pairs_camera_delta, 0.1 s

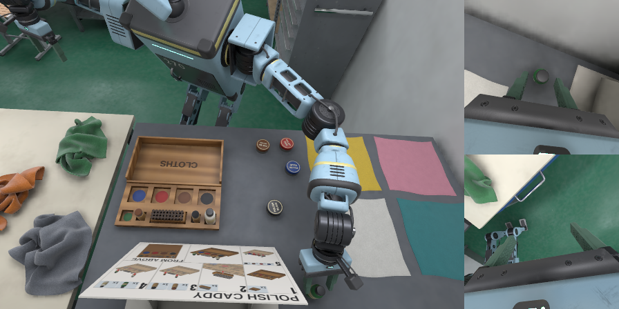R -696 -391 893, -4 54 84, -89 -40 21, 110. L 228 349 614, 2 89 45, -99 7 -10, 53. Base. Camera 770, 4 -54 -84

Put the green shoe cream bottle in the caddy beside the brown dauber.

L: position x=-1 y=+18 z=+11 rotation rx=-0.1 ry=+0.1 rz=+0.0 | base forward=+0 left=+0 turn_left=+0.0
